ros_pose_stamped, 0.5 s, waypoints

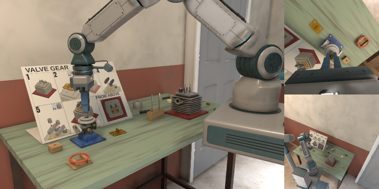R 556 329 123, -1 0 -100, -58 81 0, 11. Base. Camera -28 839 336, 55 -81 -21, -83 -56 0
pose: {position: {x: 0.5560, y: 0.3292, z: 0.1234}, orientation: {x: 0.306, y: -0.952, z: -0.001, w: 0.005}}
gripper: {position: 0.0108}
base: {forward: 0.0000, left: 0.0000, turn_left: 0.000}

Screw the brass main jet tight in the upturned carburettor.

pose: {position: {x: 0.5562, y: 0.3293, z: 0.1233}, orientation: {x: 0.506, y: -0.862, z: 0.000, w: 0.005}}
gripper: {position: 0.0218}
base: {forward: 0.0001, left: 0.0000, turn_left: 0.000}
